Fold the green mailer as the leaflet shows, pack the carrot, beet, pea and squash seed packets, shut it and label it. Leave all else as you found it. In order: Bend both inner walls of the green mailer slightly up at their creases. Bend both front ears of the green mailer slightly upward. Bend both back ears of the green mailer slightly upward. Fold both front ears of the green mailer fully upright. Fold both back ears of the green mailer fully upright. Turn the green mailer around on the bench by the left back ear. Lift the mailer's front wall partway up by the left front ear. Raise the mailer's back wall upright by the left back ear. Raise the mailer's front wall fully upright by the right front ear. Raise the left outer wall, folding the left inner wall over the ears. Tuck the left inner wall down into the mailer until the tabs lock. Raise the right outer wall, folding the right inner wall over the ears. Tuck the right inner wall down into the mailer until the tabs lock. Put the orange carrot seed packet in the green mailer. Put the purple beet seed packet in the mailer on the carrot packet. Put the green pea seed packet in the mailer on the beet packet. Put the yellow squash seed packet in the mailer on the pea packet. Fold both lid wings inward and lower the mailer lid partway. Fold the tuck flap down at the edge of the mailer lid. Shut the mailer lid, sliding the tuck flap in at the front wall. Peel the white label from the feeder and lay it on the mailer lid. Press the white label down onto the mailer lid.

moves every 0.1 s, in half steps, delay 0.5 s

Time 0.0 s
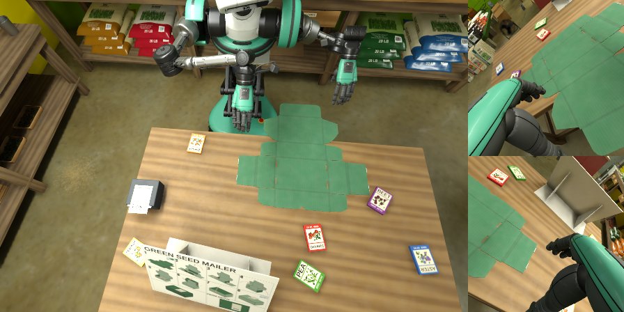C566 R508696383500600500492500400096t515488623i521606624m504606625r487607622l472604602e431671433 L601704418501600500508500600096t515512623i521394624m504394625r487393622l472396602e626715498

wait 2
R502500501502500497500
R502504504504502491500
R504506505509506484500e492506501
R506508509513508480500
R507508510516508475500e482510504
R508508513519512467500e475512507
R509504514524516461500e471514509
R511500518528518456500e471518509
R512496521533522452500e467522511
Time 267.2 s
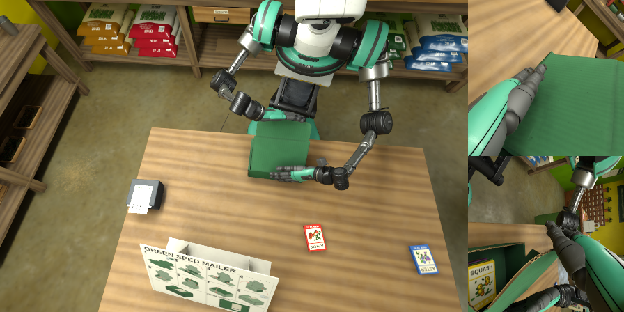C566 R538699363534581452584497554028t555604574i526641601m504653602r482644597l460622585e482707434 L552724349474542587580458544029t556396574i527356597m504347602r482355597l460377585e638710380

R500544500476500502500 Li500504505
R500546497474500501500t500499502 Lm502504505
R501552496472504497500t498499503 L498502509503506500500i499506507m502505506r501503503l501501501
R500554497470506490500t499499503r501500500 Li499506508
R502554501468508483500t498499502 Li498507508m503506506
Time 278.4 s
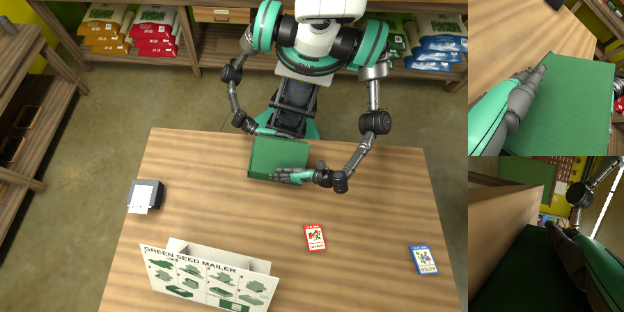C566 R540737362532543416594479525028t556604575i526641600m504653602r483646596l460625581e489737474 L552724347477542588581459541031t556396574i527354594m505346600r483355597l460377585e636708379

R500502503514502498500r501500500
Rl499495506 Li500502502m499504504l500499499
Rl499495505
Li500502502
Rl499497503 Li500502502
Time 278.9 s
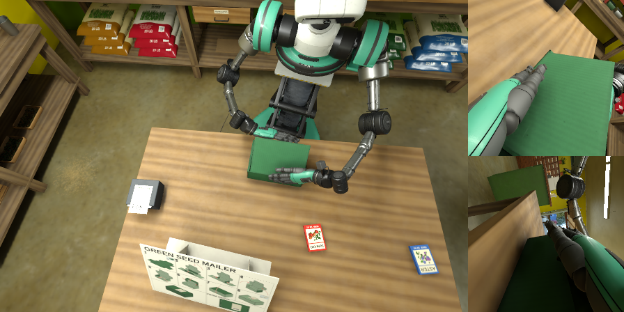C566 R540740367537569437592463514028t556604575i526641600m504653602r481644598l461626581e485734470 L552724347477542588581459541032t556396574i527353593m504345600r482354596l460377586e636708379

Li500502502r500499500
Li499501501
Rl498499499 Li499502501
Rl498500499 L501502506496502499500i499502501r500500499
Rl498500498 L501508508482502501500i499501499m500502502r500499498
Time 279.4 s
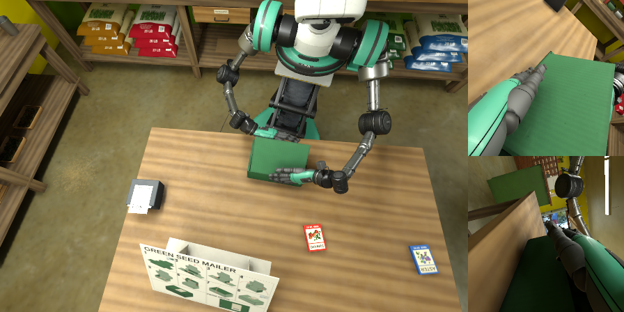C566 R540740367537570439592463512028t556604575i526641600m504653602r482644597l461620589e485734469 L551724347476542588581459542030t556396574i527356596m504347602r482356598l460377585e636708379

Rl498501497 L500516513466502505500i499500498
Rl498501496 L502524514454502508500i499500497m501501502r500499498
Rl498502495 L502528511447500511500i499501499m501501502r500498497
Rl498502495 L502530507444500511500m501500501r500498498
R499500502503500500500l498502496 L502530504444500511500i500501502m500500499
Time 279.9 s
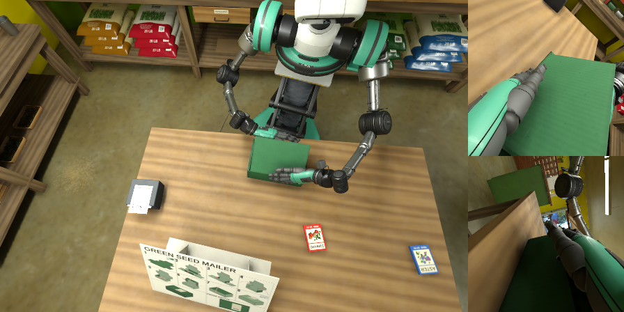C566 R540740367537570439592463512028t556604575i526641600m504653602r482644597l461620589e485734469 L551725347476547585581462544029t556396574i527356597m504348603r483356599l460377585e637709380

R500502507512500497500 L500528503448502509500m500499499r499497496e548512523
R502506514524502495500l498499501 L500526503453502510500i500501503r499497496
R504516515524502495500 L500528503460500507500m500499498
R504522515518500496500l497498503 L500526500465500507500m500499499r500498497
R503522520517500498500 L500524500468500506500m500499499r500498497
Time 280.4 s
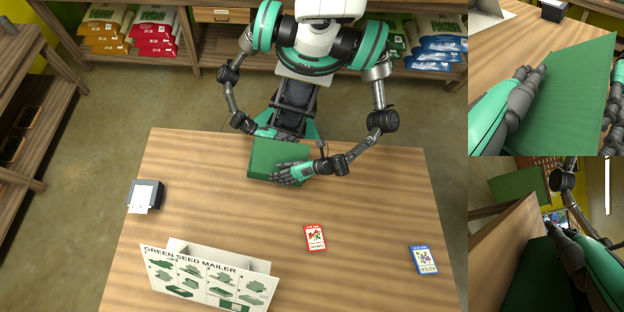C566 R540740367537571439592463512028t556604575i526641600m504653602r482644597l460624582e485734469 L551733348471576559583489554029t556396574i526356593m504348604r483356599l460377585e647713384

R503516522517502498500l496498502 L500522500471500506500i501500501
R505510526515502496500l496498502 L500520500475500504500m500500499r500498498
R507504525515502496500 L500518500480500503500m500499498
R504502515l496501498 L499514502489500502500t501501501i500501501r500498497
R501500506l496501499 L500510503494500501500t502501501m500499498
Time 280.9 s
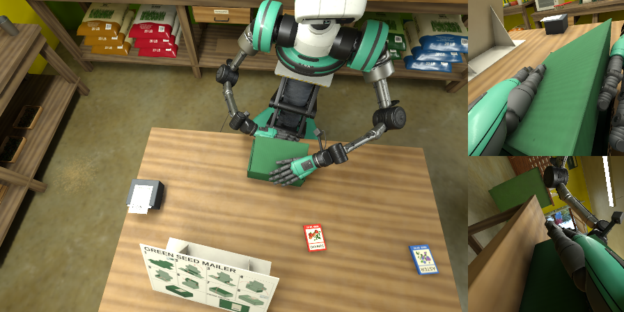C566 R541745371539578451591459507028t556604575i526641600m504653602r482644597l461624583e484733469 L551739346466590527583516553029t555396574i526356596m504346602r482355598l460377585e657716389

L500508503r500501500
Rl497501499 Lm500500499r500502502
R500498503l498499502 Lm500498497
R500496517506500499500l498498502 L501506498497500500500t502501500m500497496
R497490535511500498500l499497503 L498506496494500501500
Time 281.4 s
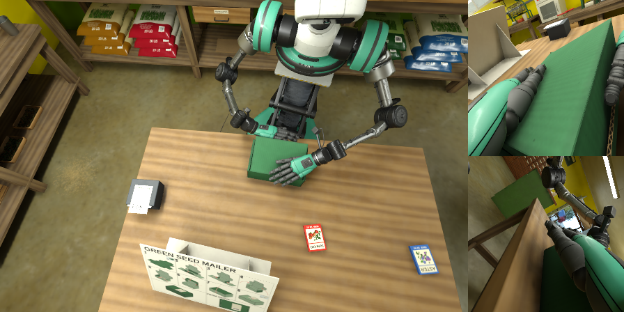C566 R542747377540582459590457502028t556604575i526641600m504653602r482644597l459623584e483733472 L551741345463592512583527550029t555396574i527356596m504348604r482354596l460377585e660718393

R487476550518500496500l501499501 L499508494489500502500m501497495
R472460559525500493500l503501500e465472531 L498510496483500502500m500500499
R447442558529500494500 L499514494475500504500
R434436548526500495500l502500500 L499516494472500504500t499500500
R454458528517500498500 L499514494480500503500m500496495
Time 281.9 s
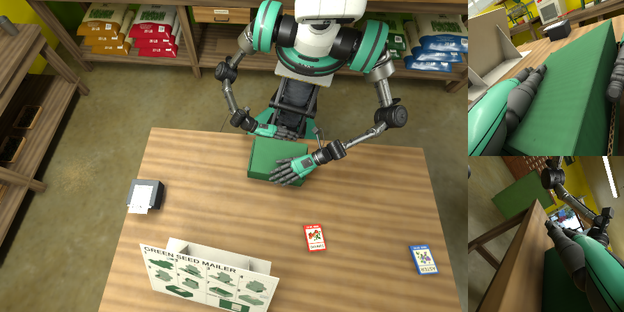C566 R542746379540583461590457501029t556604575i526641600m504653602r482644597l457622585e482733474 L551741345462592511582528549028t556396575i527356597m504349605r482355597l460377585e660718393

R483486510 Lm500495494
L500506500t499500500m500495494
Lt502501500
L500506500497500500500t503501500
L500510497486500502500
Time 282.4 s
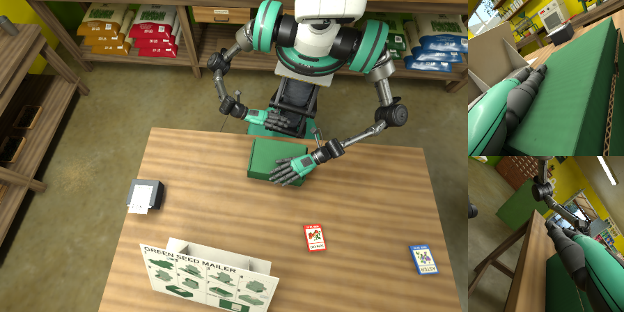C566 R531734393544587478588453491029t556604575i526641600m504653602r482644597l460622586e474725481 L550743342459591494581539543027t556396574i527357597m504352608r482355597l460377585e662720395

L499516494475500504500t504501500
L499516492472500504500
L499514492476498505500t500499500
L499510494486498502500t497499500
L500508497494500501500
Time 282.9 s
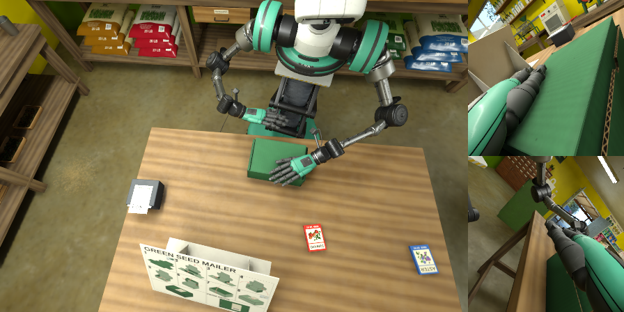C566 R530734394544587480588454490029t556604575i526641600m504653602r482644597l460622586e472724481 L550744342459591491581541542028t556397574i527357597m504350606r482355597l460377585e662720396

Lt495498500
L501508496t493497500
Lt498499500
R500494500 L501502498
R498474499 L502482497t500501501
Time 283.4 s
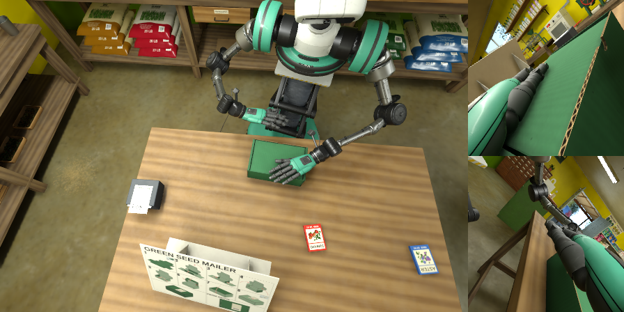C566 R530734394544587479588454491029t556604575i526641600m504653602r482644597l460622586e472724481 L550745340456586475580551533029t558397574i527357597m504349606r482355597l460377585e664722399

R492454497502506501500 L510458500501502498500t501501501
R474444495509524504500 L534444508501512496500
R456446492516540509500 L561444518503520492500
R447450491520550513500 L577448524504526491500
R441456489522552514500 L581450525506528489500
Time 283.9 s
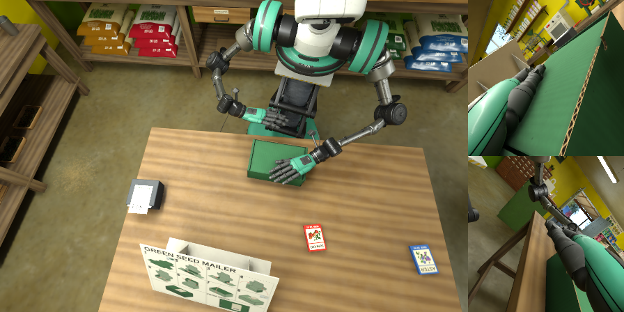C566 R530732394544588480588454490029t556604575i526641600m504653602r482644597l460622586e472724481 L550744339456586475580550533027t554395574i527357597m504349606r482355597l460377585e664722399

R440458488522554514500 L584452525507530488500
R440458488520554513500 L584452525507530488500
R440456488519554514500 L584452528507530488500
R440458488521554515500 L584452528505530486500
R439458485522554514500 L584452528505530486500
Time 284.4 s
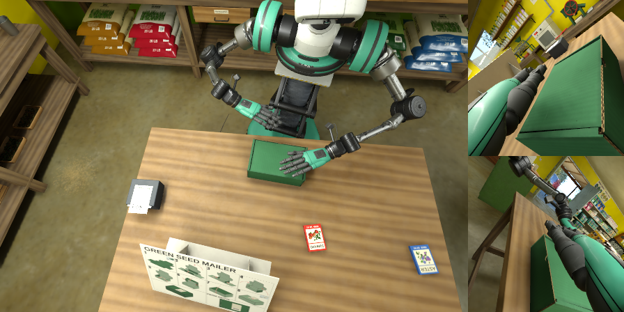C566 R520720392531593479584463459029t556604575i526641600m504653602r482644597l460622585e466716483 L563732344458589483587545521028t555396575i527357597m504349606r482355597l460377585e674710397

R439458485520554513500 L581454525506530489500
R442462487519550511500 L571460522507526490500
R453468490517542510500 L557468517506520492500
R473480493510524507500 L533482509504512495500
L512494504
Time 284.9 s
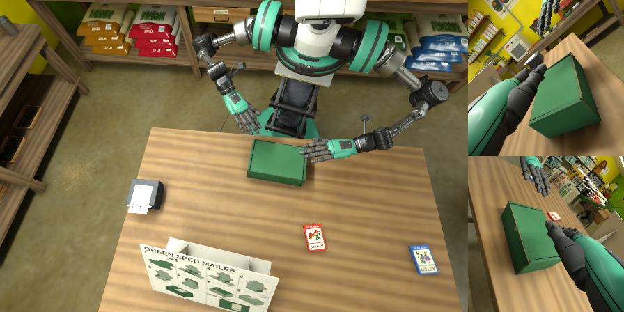C566 R503709389510599488556484419029t556604575i526641600m504653602r482644597l460622585e458702485 L585719352466594496594534498028t555396575i527357597m504349606r482355597l460377585e687696402

L502498501
R502500501500500500500
hold
hold
hold
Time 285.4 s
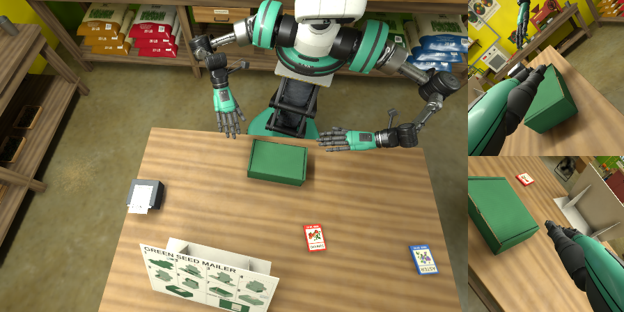C566 R491701386500600500525500403029t556604575i526641600m504653602r482644597l460622585e456695477 L599711357472596505594528482028t555396575i527357597m504349606r482355597l460377585e692688405

Ri501500500
Rt504498501i500498502m500499501
Rt520479513i499489510m500492508r501491509l500498502
Rt520449531i498480516m501477517r503447523l502480514
Rt497421545i498472518m502467520r506406502l511437513
Rt453408538i499478512m502466515r507409462l518421482
Rt445433522m501475508r506447450l514440461
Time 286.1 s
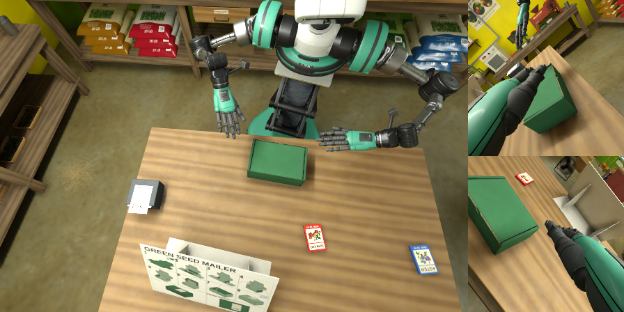C566 R491701386500600500525500403028t556604575i526641601m504653602r482644597l460622585e456695477 L599711357472596505594528483028t555396575i527357597m504349606r482355597l460377585e691688405

Rt455459504m500486503l511477464
Rt480482497
Rt491491497r500500495l502500494
Rm500499500l501500496 B500499500
B499497501
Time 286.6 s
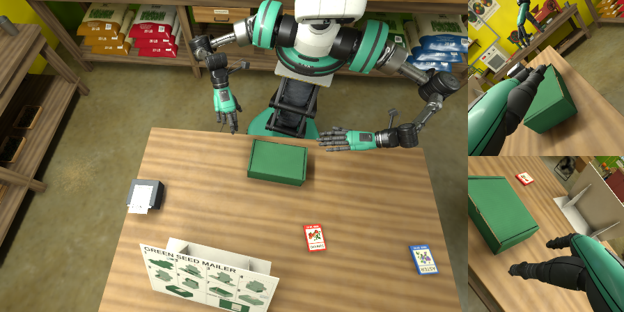C566 R491701386500600500525500403081t549516625i524607624m506616624r489544589l471547589e456695477 L599711357472596505594528483028t555396575i527357597m504349606r482355597l460377585e691688405

R499500502i500502499r500500499l500500499 B499494503
B498491505
B498488507
B497486508
B496483509
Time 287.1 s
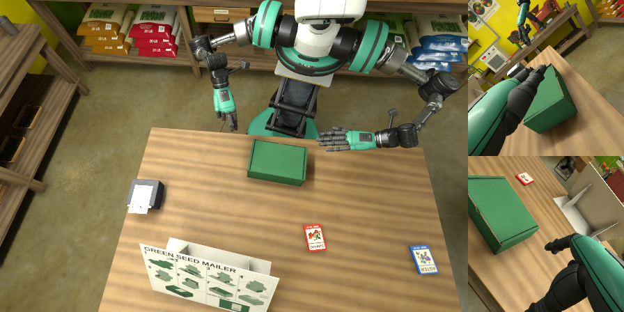C566 R491701386500600500525500403096t516488623i524604625m506607625r490540567l479539560e456695477 L599711357472596505594528483028t555396575i527357597m504349606r482355597l460377585e691688406

B496480511
B495477513
B495474514
B494471515
B494469517
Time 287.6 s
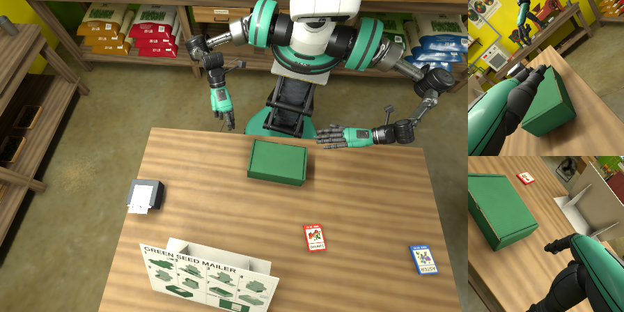C566 R488701387500600500527500404096t515487623i524601626m506607625r490540567l479539560e452695477 L596711360472596505595528485028t555396575i527357597m504349606r482355597l460377585e688688410

B493467519
B493464520
B493461521
B492459522
B492457523
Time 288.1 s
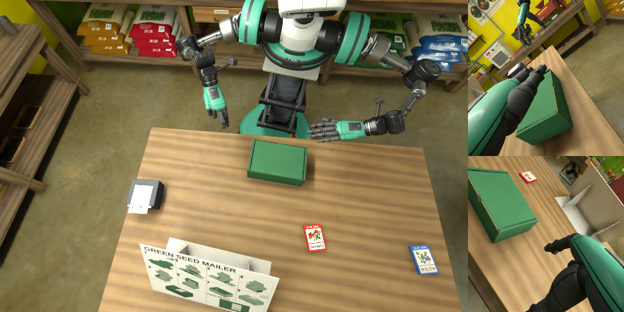C566 R481701390500600500532500405096t515487623i524601626m506607625r490540567l479539560e441695477 L591711368472596503595528490028t555396575i527357597m504349606r482355597l460377585e680688422

B491455524
B491452526
B490450527
B491449528
B490448528
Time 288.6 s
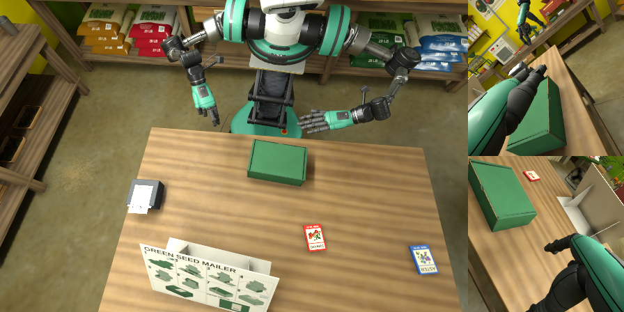C566 R469701393500600500540500408096t515487623i524601626m506607625r490540567l479539560e421695476 L580711381472596501596528498028t555396575i527357597m504349606r482355597l460377585e664688443

B490446530
B489444531
B490442531
B489441531
B489440532
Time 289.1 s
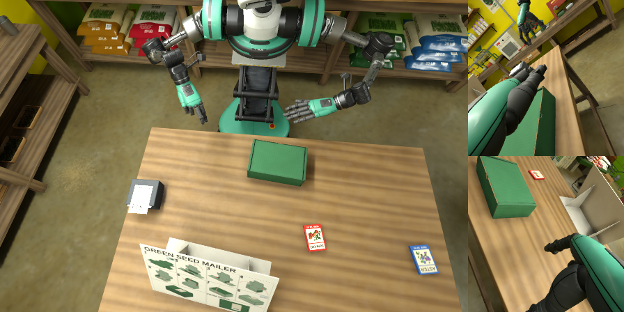C566 R456701395500600500548500412096t515487623i524601626m506607625r490540567l479539560e403695474 L568711393472596498596528506028t555396575i527357597m504349606r482355597l460377585e648688460

B489439533
B489438534
B488437534
B488437534
B489436535
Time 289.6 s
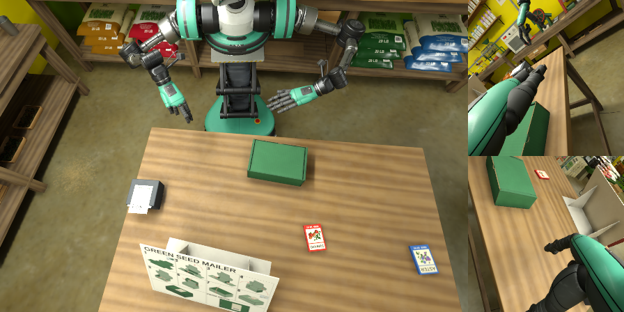C566 R440701395500600500558500419096t515487623i524601626m506607625r490540567l479539560e378695468 L551711406472596495594528517028t555396575i527357597m504349606r482355597l460377585e623688482

B489436535
B488436535
B488436535
B488435535
B488435535
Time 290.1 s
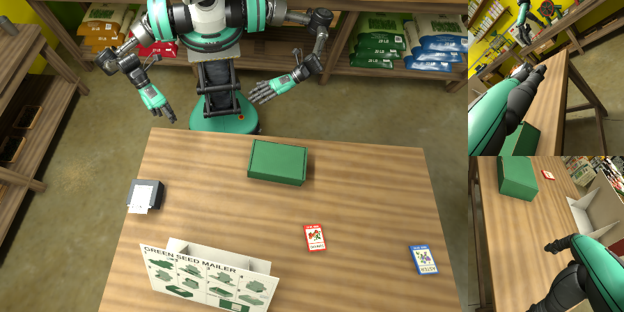C566 R422701394500600500568500426096t515487623i524602626m506607625r490540567l479539560e352695459 L531711419473596491591528529028t555396575i527357597m504349606r482355597l460377585e593688503

B489436534
B489437534
B489438534
B488438534
B489439533
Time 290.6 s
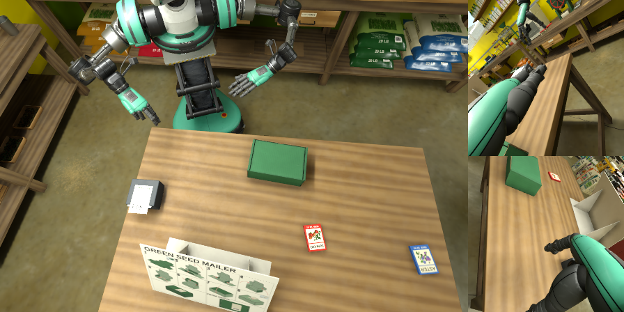C566 R404701391500600500577500436096t515487623i524602626m506607625r490540567l479539560e326695446 L509711429474596488587528540028t555396575i527357597m504349606r482355597l460377585e560688520

B489440533
B489441532
B489442531
B490443531
B490445530
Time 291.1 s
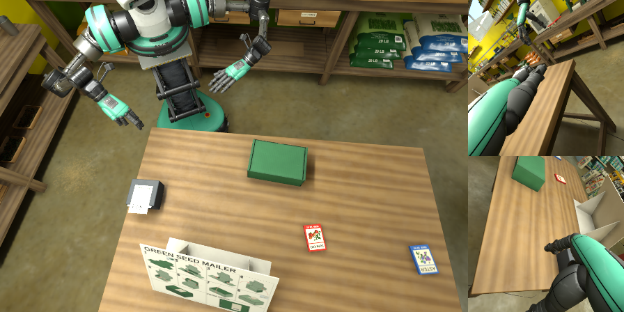C566 R387701385500600500584500446096t515487623i524602626m506607625r490540567l479539560e302695429 L486711436476596485581528551028t555396575i527357597m504349606r482355597l460377585e525688533

B490447529
B490448528
B490450527
B491452526
B491454525
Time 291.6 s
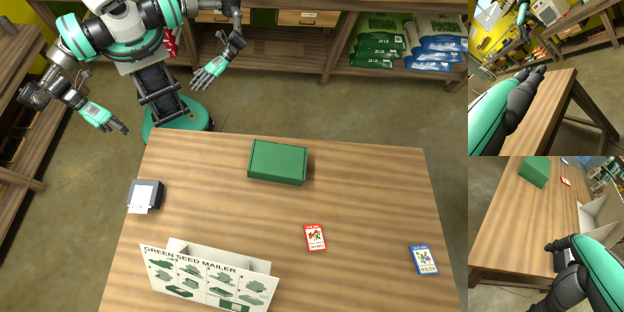C566 R372701377500600500590500456096t515487623i524602626m506607625r490540567l479539560e282695412 L464711440478596482575528560028t555396575i527357597m504349606r482355597l460377585e491688541

B492456524
B492459522
B493461521
B493463520
B493466519
